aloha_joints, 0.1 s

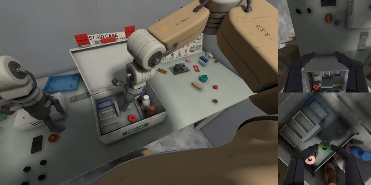R joints 106 14 -110 117 -61 -7 -122, 359 -82 122, 19 18 -96, 69 -72 0, 27, tips 0 -22 146, 0 22 146. L joints 123 19 -122 113 -60 20 2, 357 178 173, 0 0 -100, 100 0 0, 49, tips 0 33 146, 0 -32 146. Torso joints 555. Base. Camera 88 -28 566, 56 -23 -80, -38 -92 0
[2.154, 0.328, -2.124, 1.979, -1.041, 0.356, 0.030, 0.39, 0.000, 0.033, 0.146, 0.000, -0.032, 0.146, 1.854, 0.243, -1.917, 2.038, -1.065, -0.119, -2.138, 0.21, 0.000, -0.022, 0.146, 0.000, 0.022, 0.146, 0.555, 0.000, 0.000, 0.000]

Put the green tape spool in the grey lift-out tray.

[2.154, 0.328, -2.125, 1.979, -1.041, 0.356, 0.030, 0.39, 0.000, 0.033, 0.146, 0.000, -0.033, 0.146, 1.850, 0.246, -1.920, 2.041, -1.060, -0.128, -2.140, 0.10, 0.000, -0.009, 0.141, 0.000, 0.003, 0.140, 0.555, 0.000, 0.000, 0.000]
